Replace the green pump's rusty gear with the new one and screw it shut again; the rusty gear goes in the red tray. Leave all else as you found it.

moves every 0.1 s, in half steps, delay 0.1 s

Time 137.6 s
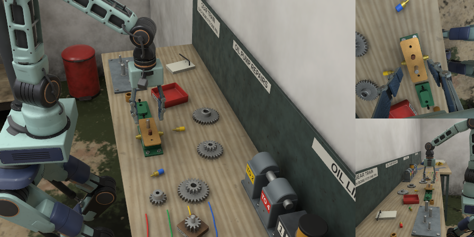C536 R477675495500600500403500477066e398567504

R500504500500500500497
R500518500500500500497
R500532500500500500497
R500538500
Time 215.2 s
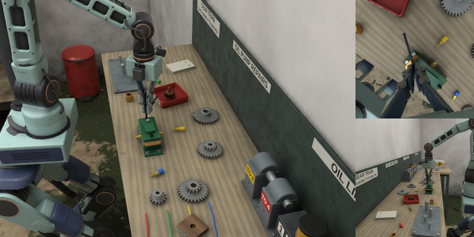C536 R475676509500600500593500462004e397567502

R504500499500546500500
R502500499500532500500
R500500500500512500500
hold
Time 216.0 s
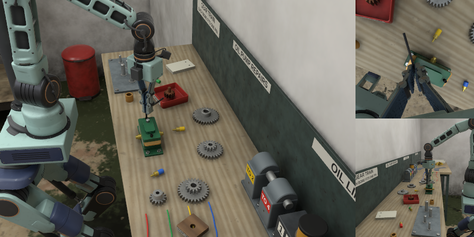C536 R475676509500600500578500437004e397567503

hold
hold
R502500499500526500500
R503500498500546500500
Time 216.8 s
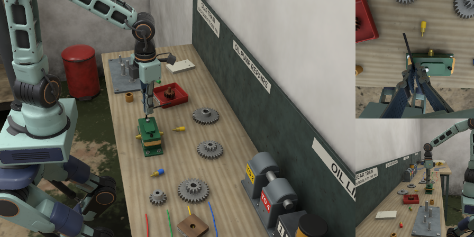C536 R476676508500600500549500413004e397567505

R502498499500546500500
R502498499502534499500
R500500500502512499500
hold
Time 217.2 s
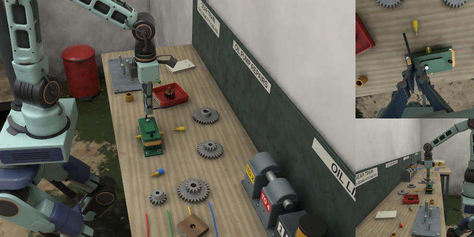C536 R476676508500600500528500404004e397567505

hold
R500500500500518500500
R502500499500532500500
R502500499500522500500
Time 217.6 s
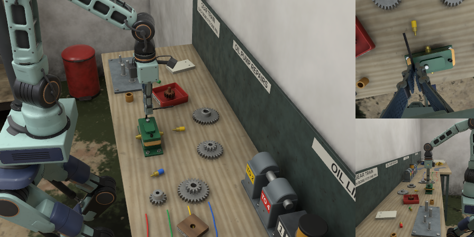C536 R476676507500600500523500403004e397567505

R500500500500508500500
hold
hold
R500500500500518500500
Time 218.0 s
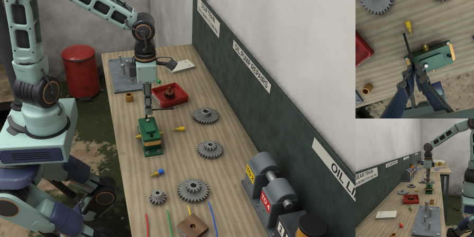C536 R476676507500600499512500401004e397567505

R500500497500532500500
R502500499500522500500
R500500500500508500500
hold
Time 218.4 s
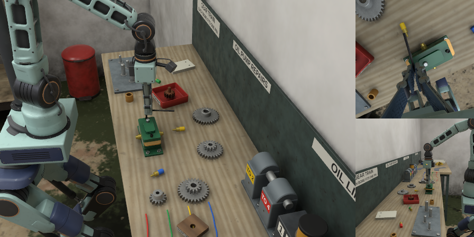C536 R476676507500600500498500400004e398567505

hold
R500500500502524499500
R500500497500546500500
R500500497500534500500
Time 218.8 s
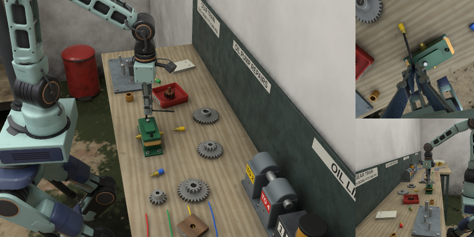C536 R476676507500600500489500401004e397567505

R500500500
hold
hold
R500500500500526500500
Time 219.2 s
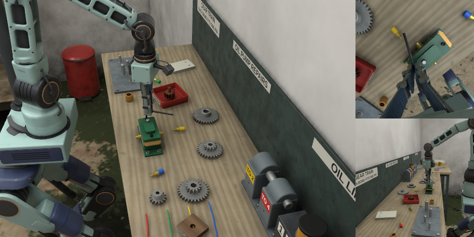C536 R476676507500600499474499403004e397567505

R499500498500546500500
R499500498500532500500
R500500500502512499500
hold
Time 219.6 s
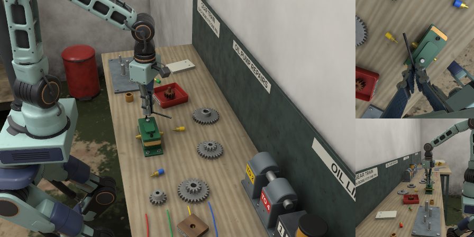C536 R476676506500600499454499411004e397567505

R500500500500500500500
R500500500500504500500
R500500500500526500500
R499498498500544500500
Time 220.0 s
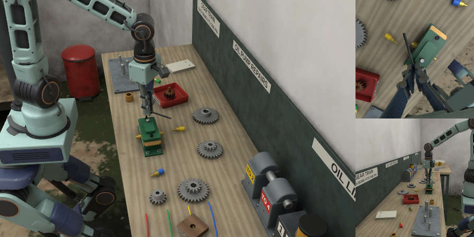C536 R476676506500600499452500412004e397567504

R499498498500532500500
hold
hold
R501498502500492500500
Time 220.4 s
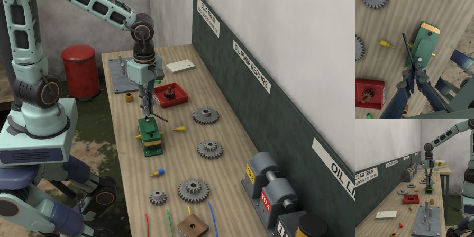C536 R475676506500600499435500424004e397567504

R501498502500482500500
R501498502500486500500
hold
R500496500
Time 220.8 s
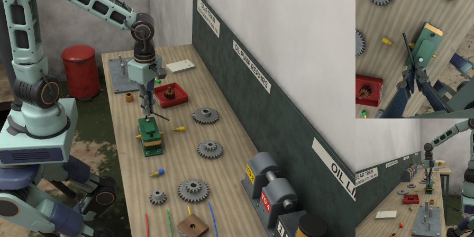C536 R476676506500600499441499419004e397567504

R500490500500494500500e495500484
R502476499500468500500e492500473
R503466498500440500500e490502470
R503470490501416502500e495502476
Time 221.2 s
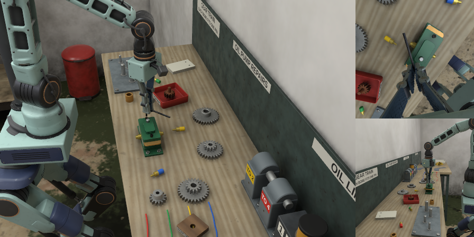C536 R476673506500600499451500413004e396567501

R505478486501402502500e500502480
R505488484500398500500e501502482
R504494482499394498500e504504475
R504500482500394500500e504508459
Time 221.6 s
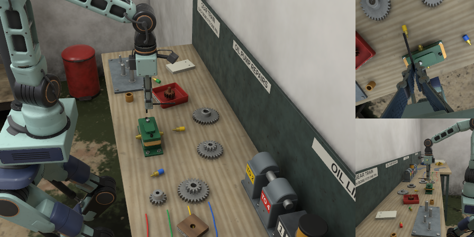C536 R477668503500600500519500402004e395567496

R502500483500394500500e506512438
R501500482500396500500e506520421
R499500478500396500500e506526411
R499500478500396500500e508534407
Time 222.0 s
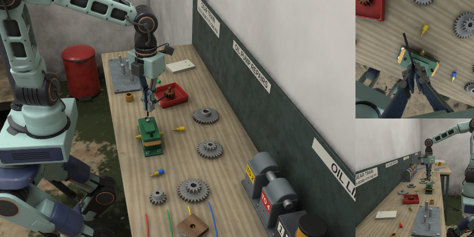C536 R477668499500600500584500446004e396570482

R499500478500394500500
R499500476500394500500
R500500473500394500500
R500500470500396500500
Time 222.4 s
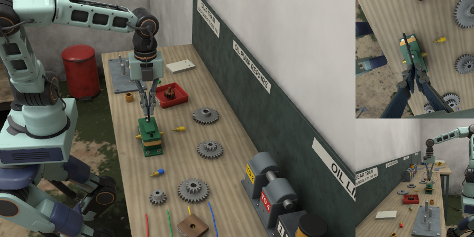C536 R477668494499600500597501524004e398579462

R500500467500398500500
R504500465500406500500
R505500466500420500500e512556443
R502500479500452500500
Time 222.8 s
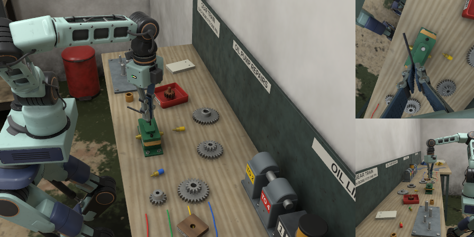C536 R477668487500600500554500584004e400591446

hold
hold
hold
R503510500500498500500
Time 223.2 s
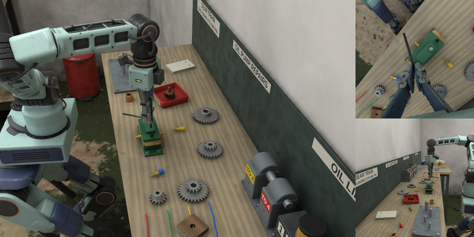C536 R477668484500600500535501594004e401596441

R503520500500496500500
R503526500
R500526500
R498520501
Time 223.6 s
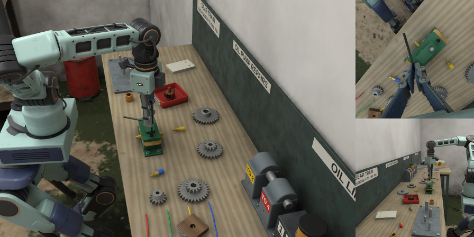C536 R478672484499600499533501594004e402597441

R498512501
R498508501
R500506500
R500504500
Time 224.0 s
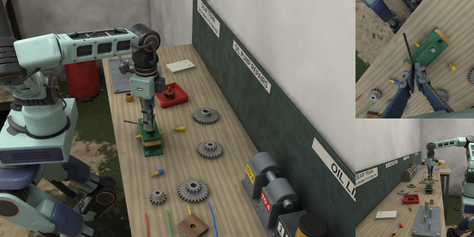C536 R478675485500600499533501594004e403597440

hold
hold
R502500503500548500500
R504498505500596500500
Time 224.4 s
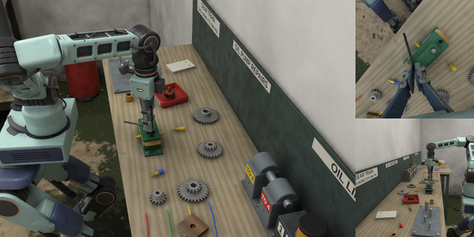C536 R477676485499600499533501594004e403597440

R505498506500612500500e486442558
R506498505499616498500e488444564
R508498504499616498500
R507500502500614500500
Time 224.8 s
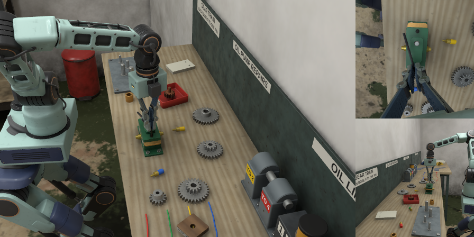C536 R478676486499600500591500542004e400586452

R508500501498616501500
R507500500498614501500
R506500498497614500500
R505500496499616498500
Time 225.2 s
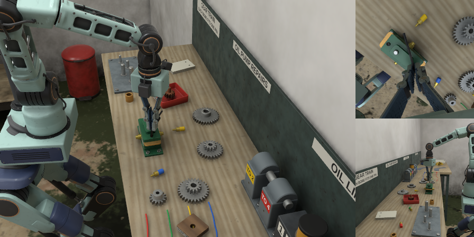C536 R480676485500600500590501456004e400575470

R504500495498614501500
R504500495498614501500
R501500494498614501500
R501500494500614500500
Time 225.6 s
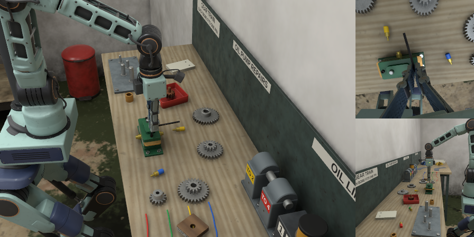C536 R481676484500600500523500403004e401570485

R498500494500616500500
R496500495500616500500
R495500496500616500500
R493500498500614500500e501496524
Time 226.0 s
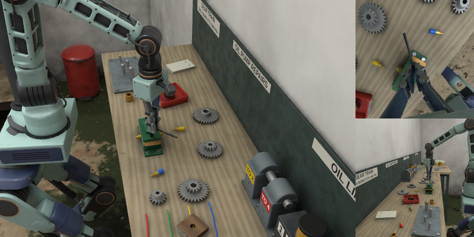C536 R481676482500600499439500421004e402568492

R493500500501616502500
R493500500501614502500
R492500503501614502500
R494498505500606500500
